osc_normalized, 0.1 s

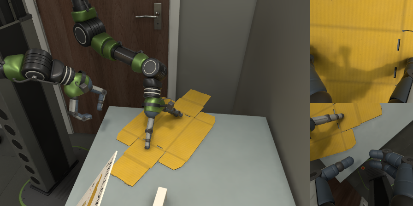R 355 -83 940, 42 0 -91, -34 -93 -16, 29, tips 0 -24 129, 12 23 131, -12 23 131. L 556 48 822, 41 -5 -91, -18 -98 -3, 126, tips 0 103 127, 12 -102 129, -12 -101 129. Base. Camera 818 -578 1476, -35 72 -61, 90 43 -1

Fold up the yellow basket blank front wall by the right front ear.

[0.000, 0.000, 0.000, 0.000, 0.000, 0.000, 0.53, 0.000, 0.000, 0.000, 0.000, 0.000, 0.000, 0.000, 0.000, 0.000, -0.031, -0.044, 0.001, -0.001, 0.001, -0.048, -1.00, 0.000, 0.000, 0.000, 0.000, 0.000, 0.000, 0.000, 0.000, 0.000, 0.000, 0.000, 0.000]
